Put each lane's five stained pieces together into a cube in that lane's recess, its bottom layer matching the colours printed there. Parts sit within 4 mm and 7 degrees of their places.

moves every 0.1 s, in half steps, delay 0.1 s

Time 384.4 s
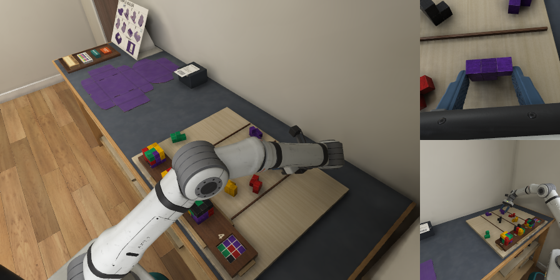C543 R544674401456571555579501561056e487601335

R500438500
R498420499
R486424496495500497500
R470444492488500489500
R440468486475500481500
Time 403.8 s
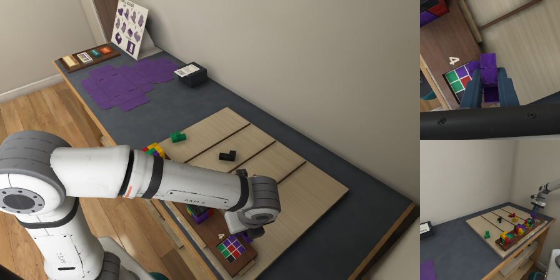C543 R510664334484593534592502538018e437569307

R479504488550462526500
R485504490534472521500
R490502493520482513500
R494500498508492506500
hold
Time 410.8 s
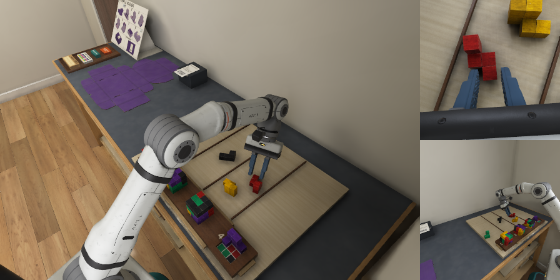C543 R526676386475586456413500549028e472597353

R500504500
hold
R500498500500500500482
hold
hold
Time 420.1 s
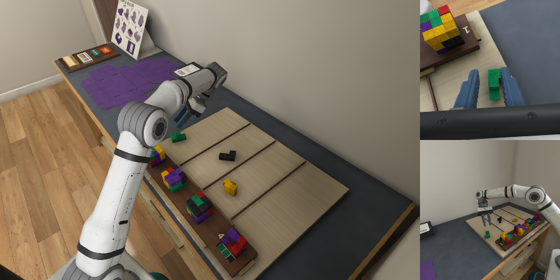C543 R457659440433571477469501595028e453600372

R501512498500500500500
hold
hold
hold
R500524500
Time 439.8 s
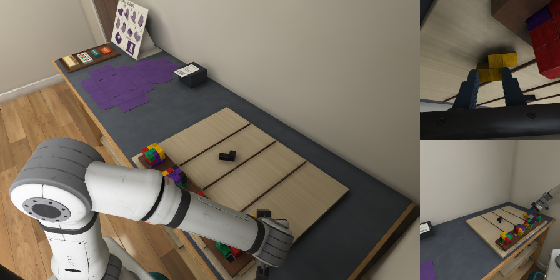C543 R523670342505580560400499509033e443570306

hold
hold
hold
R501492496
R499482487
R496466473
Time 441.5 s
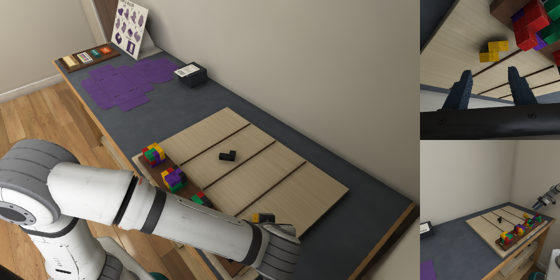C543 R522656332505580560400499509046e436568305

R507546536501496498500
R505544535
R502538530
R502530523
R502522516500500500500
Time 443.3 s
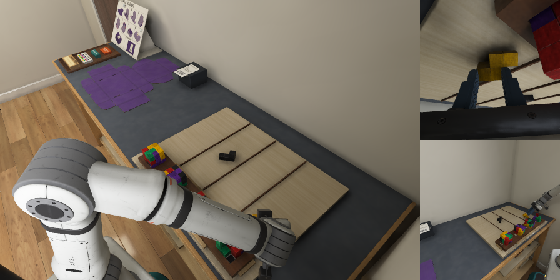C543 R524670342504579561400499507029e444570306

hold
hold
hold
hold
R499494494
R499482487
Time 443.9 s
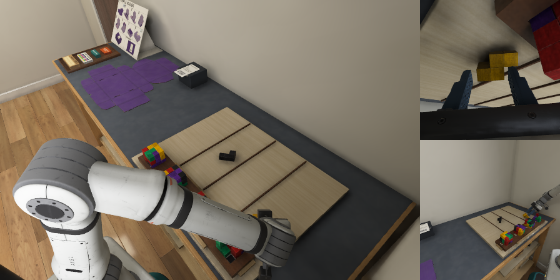C543 R524670342504579561400499507046e443570306

R498466474
R498450463
R497444457
R496448459
R498462470
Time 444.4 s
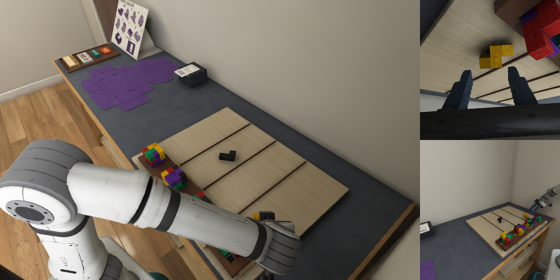C543 R523659334504579561400499507046e437569305

R500482486
hold
hold
hold
R499500504492500502500
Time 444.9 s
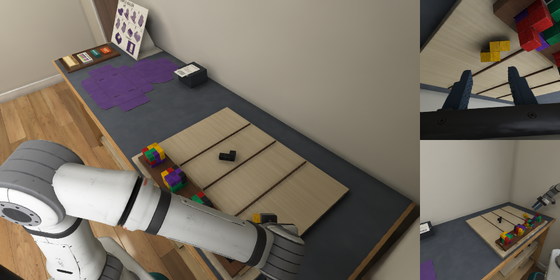C543 R523655331504579561400499507046e436568304

R500502507482500502500
R501502513467500502500
R501504517455500503500
R501506524439502505500
R502508530429502505500
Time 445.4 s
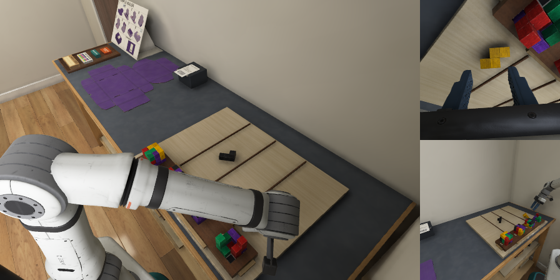C543 R523656335501595531400498507046e435568308

R503508531422502505500
R505506532415502505500
R505506532412502506500
R505508532415502505500
R504506527426502506500
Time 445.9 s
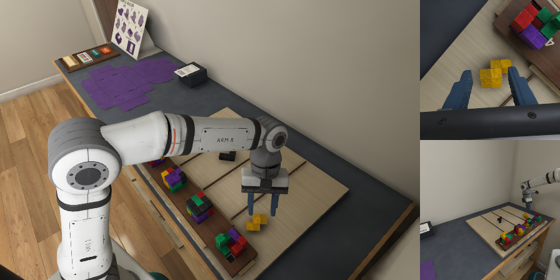C543 R524658344496590457400499509046e449574325

R502504523439502505500
R500504514459502504500
R500502507474502502500
R500500500
R500500500497500501500
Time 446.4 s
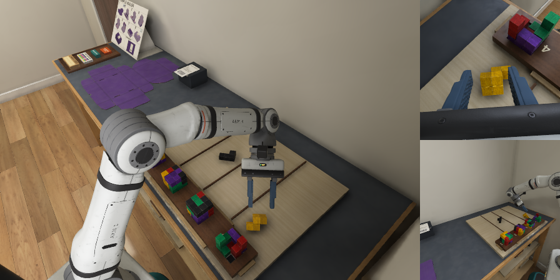C543 R524659347493571429401500510046e459581337

hold
hold
R500500500501494506500
R500500500501486513500
R501498503503474524500
R499498504505464535500
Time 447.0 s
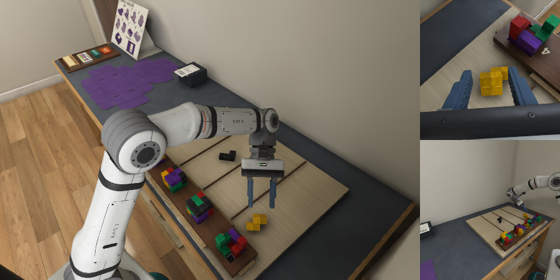C543 R524659347493570429400494503046e459581337

R500496507508450546500
R499496509508440556500
R499496509509436559500
R502496508509434562500
R502496508509434562500
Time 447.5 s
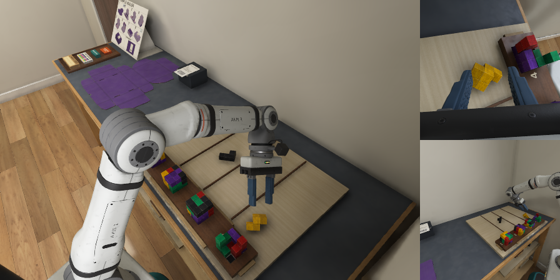C543 R524658349494572431424452456046e458580337

R501496510509432559500
R499496509509432559500
R499496509509432559500
R502496508509432559500
R502496508507430558500
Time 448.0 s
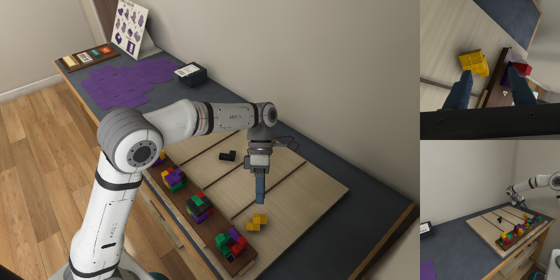C543 R524657352495575434495434425046e457580337

R499496509507430558500
R499498509507430558500
R500496507505430557500
R500496507507430555500
R501496510507430555500
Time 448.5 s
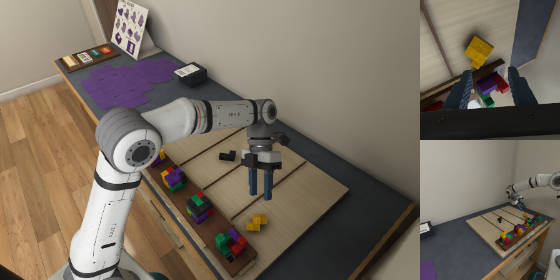C543 R525656354496577436570456443046e456580337

R501496510505432554500
R500498507505438547500
R499498504506450538500
R501496503504466527500
R501498503502478516500
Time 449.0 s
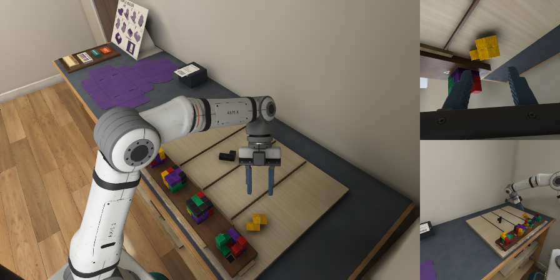C543 R524655356497579439599495489046e456580337

R501500503500490507500
hold
R500500500
R498500499500500500500
R499502497
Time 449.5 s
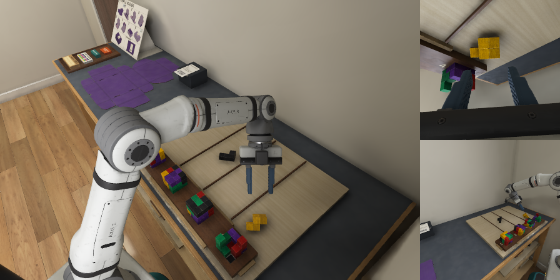C543 R525655357497579439600500495046e456580337

R499516487
R499530476
R499540466
R498544463
R498540467
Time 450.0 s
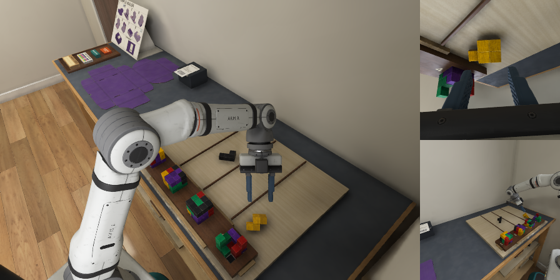C543 R524662351497579439600500496046e456579335

R499532473
R499524480
R499518487
R500510493
hold
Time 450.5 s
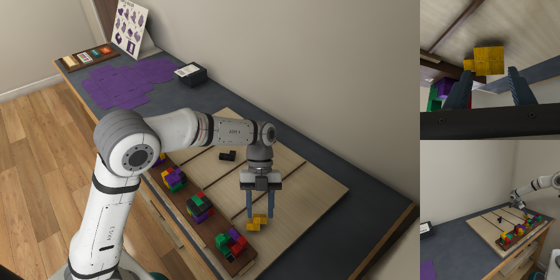C543 R524669345497579439600500496046e457579334

hold
R500498500500500500483
hold
hold
hold
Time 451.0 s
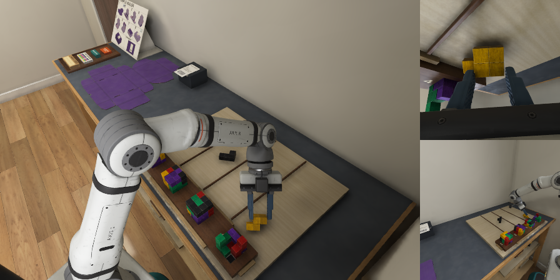C543 R524669345497579439600500496037e457579334

hold
hold
R500500500500500500510
hold
hold
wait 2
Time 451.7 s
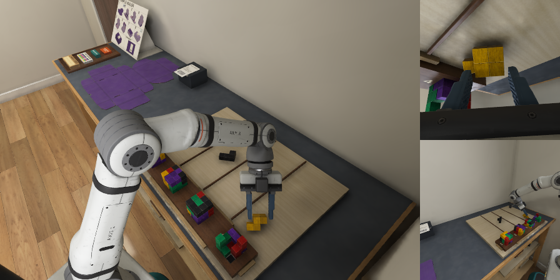C543 R524670345497579439600500496047e457579334

hold
R499496502
R500490507
R499482512506500499500
R500478514513500499500
R499472512527500499500
R501468510543500497500
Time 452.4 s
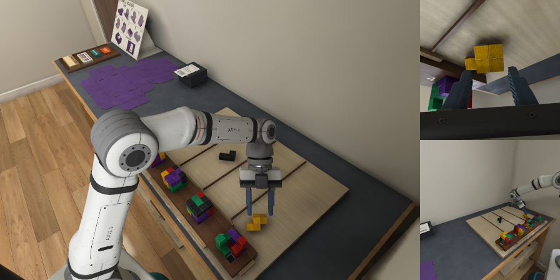C543 R524666348498583444600500496047e454577331

R500466507550502497500
R500468507550502497500
R503474507542500499500
R502480504530500498500
R501490503516500498500
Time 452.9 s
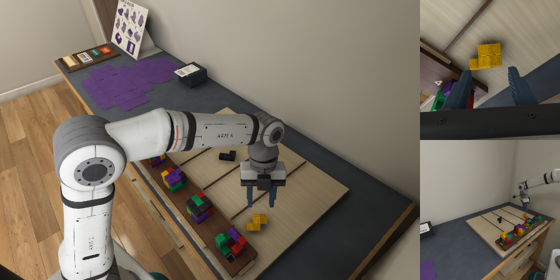C543 R524658349499598481600500495047e445571320

hold
hold
R500500500
hold
R500514500502500501500
R499538497
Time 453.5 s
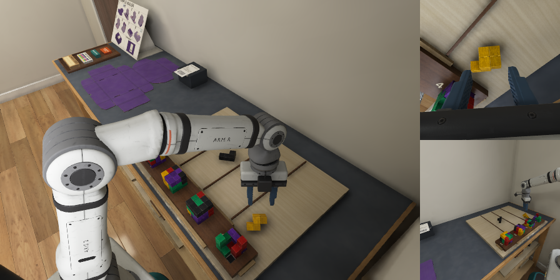C543 R524657350499599485600500495047e444571319

R500554493
R500554493
R500546493
R499536494
R499522497
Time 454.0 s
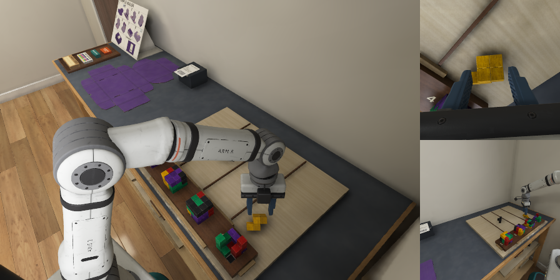C543 R524670348499599486600500495047e448572321

hold
hold
R498500499500500500483
hold
hold
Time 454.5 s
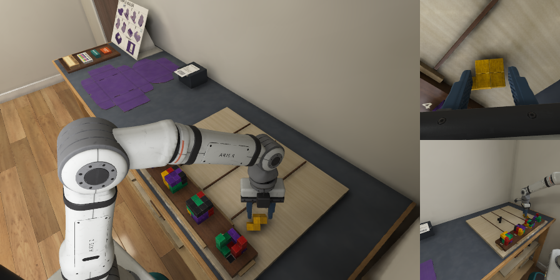C543 R524672348499599486600500495047e448572321

hold
hold
hold
hold
hold
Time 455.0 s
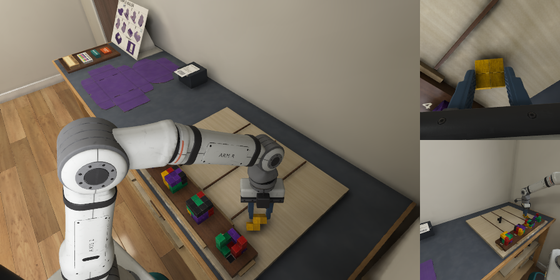C543 R524672348499599486600500495037e448572321

hold
R500498500500500500490
hold
hold
R500500500
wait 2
R500484500
R500466500
R498438499501498503500
R496420495502496504500
R487420487509486511500
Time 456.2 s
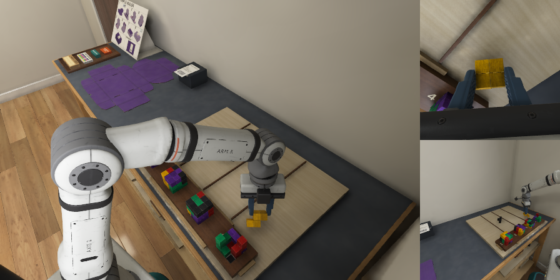C543 R524663348498599486600501496037e444571319

R474436478518474519500
R461462464530462530500
R451482455543452533500
R444492451558448529500
R442494449567450523500
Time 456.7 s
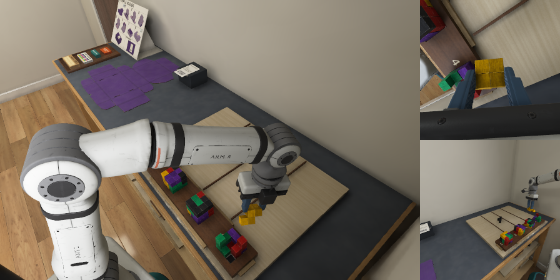C543 R515651340477597509594519529037e440569311

R449496454566460513500
R460496463559470506500
R471496476542482502500
R483498486524490499500
R492500494511494498500
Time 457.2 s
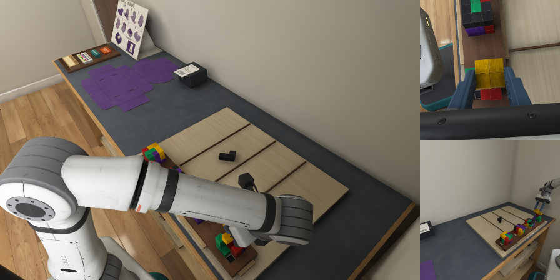C543 R504650330462580546580503559037e438569306

hold
R500500500500500500500
hold
R500502500
R499508497
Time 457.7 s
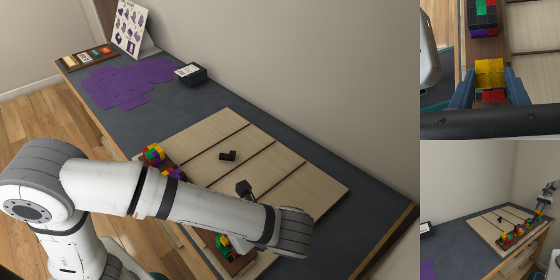C543 R503650330462579548579501561037e438569305

R499516497499500502500
R501522498
R502524501
R502522501498500499500
R500518500
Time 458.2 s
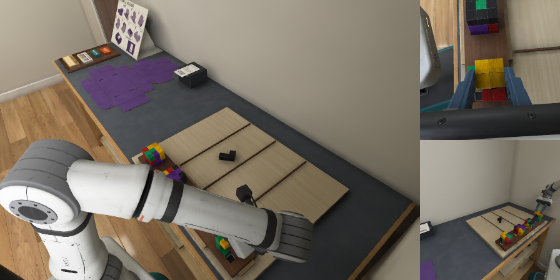C543 R503655329462579548579502561037e440569305

R500514500
R500514500
R500516500
R500518500
R500518500
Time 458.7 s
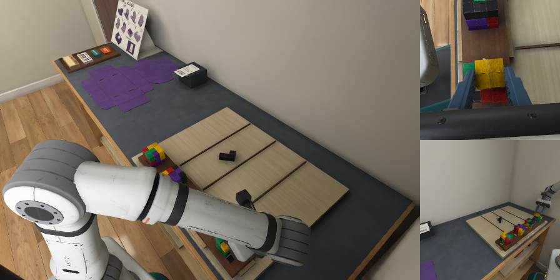C543 R503659329462579547579502561037e442570305

R500516500
hold
R500502500
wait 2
R500500500500500500510
R500500500500500500507
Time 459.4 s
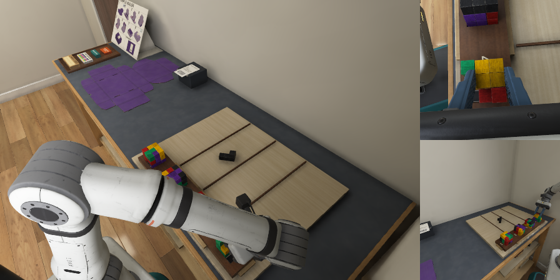C543 R503662329462579547579502561037e443570305

hold
hold
R500494500
R500484500
R501478510502498501500
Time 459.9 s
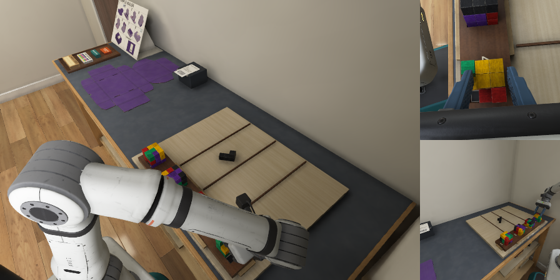C543 R503660329462580547579502561044e442570305

R501478524501492503500
R501486549501486506503
R503496574502478508500
R505504600505472511500
R506506620504468512500
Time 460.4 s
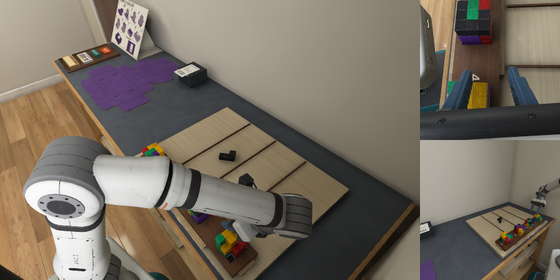C543 R504658345451576542569505572047e449572310

R506508631505466511500
R505508636503466509500
R507508637504468508500
R507508637506470506500
R505508636505472503500
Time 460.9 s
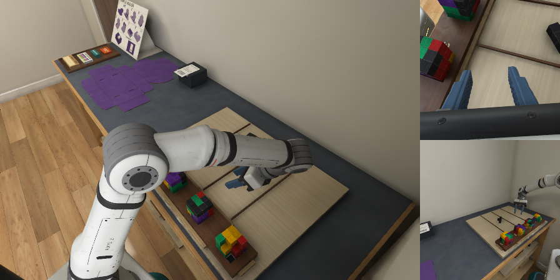C543 R506660380434571526543507590047e465582328

R506506634506474502500
R506506624507478500500
R505506604508482498500
R503504579507488497500
R503502550506494499500
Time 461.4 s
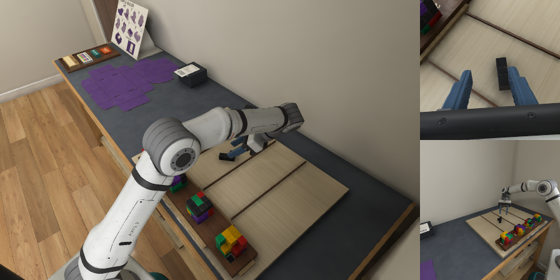C543 R507662409430570516525503597047e474595347

R504502527503498499500
R502500511
R501498503501500498500
hold
hold
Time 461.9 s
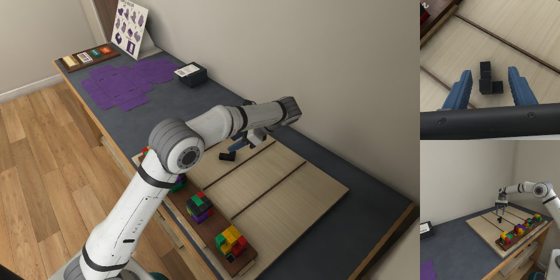C543 R507662413431570516524501597047e475597349

hold
R500524500
R500548500
R500558500
R498550499
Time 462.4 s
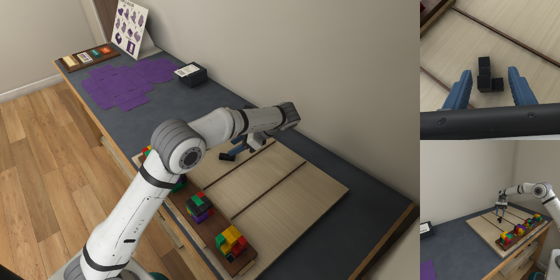C543 R507670413431570516524501597047e476599350

R498538499
R500528500
R500516500
hold
hold
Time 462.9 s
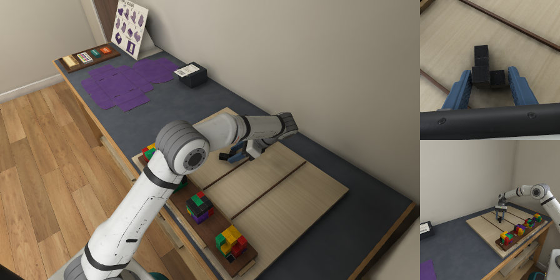C543 R507676413431570516524501597047e477600351

R500498500500500500483
hold
hold
hold
hold
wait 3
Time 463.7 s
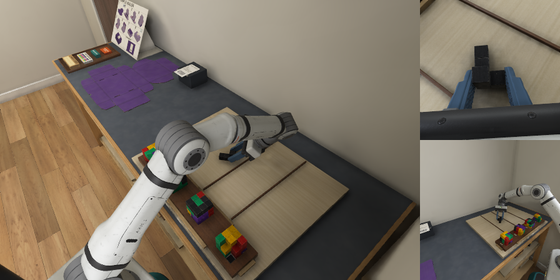C543 R507676413431570516524501597037e477600351

hold
R500500500500500500490
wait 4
R500482500
R501464498
R501444491499504494500
R504438479496510488500
R509452458492520476500
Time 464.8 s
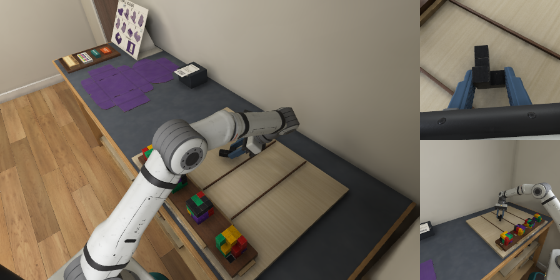C543 R507668412433572517526501597037e474595348

R516476436487530462500
R521492411477542448500
R525496391466550439500
R527498381457554438500
R528500379451556441500
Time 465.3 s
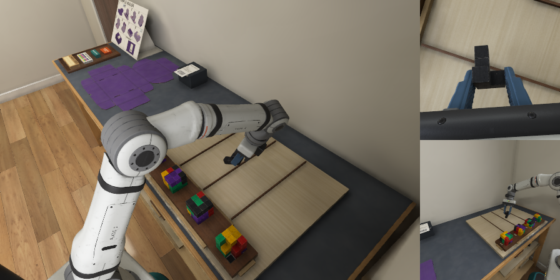C543 R512663390475595516558502581037e451575329

R530502380443558445500
R530500380439558452500
R531500381434556458500
R530500383431554466500
R526498397436550474500
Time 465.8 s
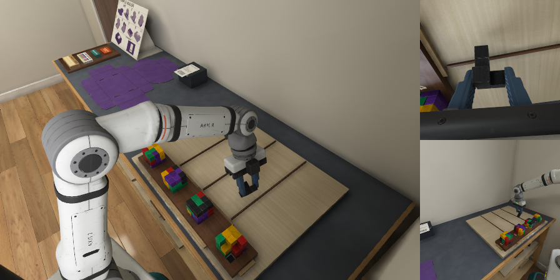C543 R520663359514593466591501542037e444572327

R522500414443542481500
R515500438459530489500
R508500462474520495500
R502498482487510498500
hold
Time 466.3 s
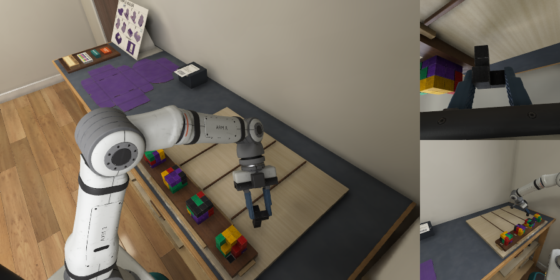C543 R524663342510572431599500514037e452576332

R500500500
hold
R500502500
R500514500
R500526500
R500528500
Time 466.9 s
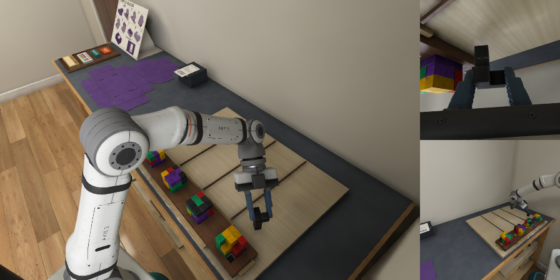C543 R524665341509571430599500514037e453577333

R500520500500500500510
R500510500
hold
hold
hold
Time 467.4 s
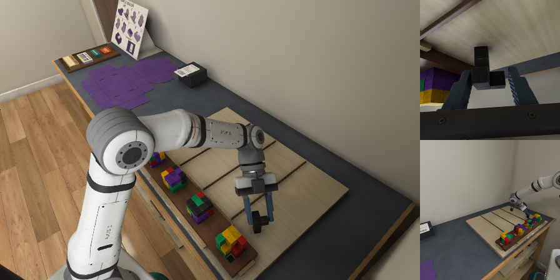C543 R524669342509571430599500514047e454578334

hold
hold
hold
hold
R498488511
R496474524
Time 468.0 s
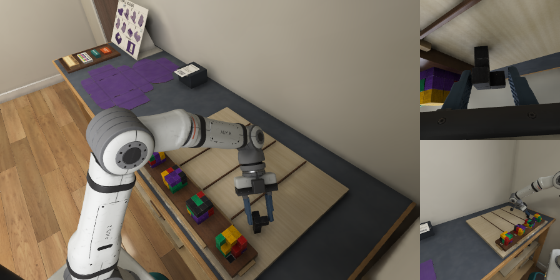C543 R524668342509571430599500514047e454578334

R495466533503500499500
R496464531506500499500
R497468515518500502500
R499474497533500505500
R502472479555500508500
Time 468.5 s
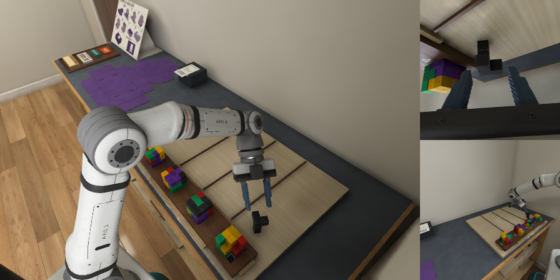C543 R523660347508579440599500514047e449575331

R502466475573500510500
R502462475575500510500
R504466479567500508500
R504476486549500506500
R501486491531500504500
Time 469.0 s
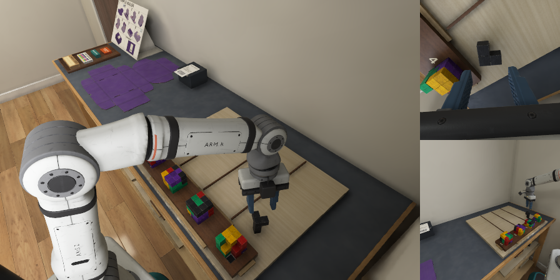C543 R524651342501600494599500513047e438569314

R499494497513500502500
hold
hold
R500500500500500500500
R500504500
R500526500
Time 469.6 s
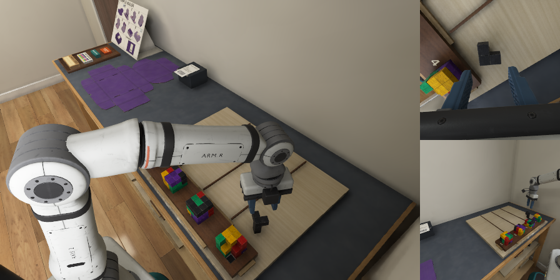C543 R524651341500600500599500513047e437569313

R500548500499500502500
R500556500
R500552500
R500540500
R500530500
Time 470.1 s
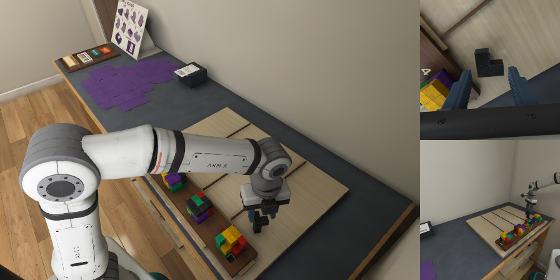C543 R524663341499600500599501513047e441570314

R500514500
hold
hold
R500500500500500500482
hold
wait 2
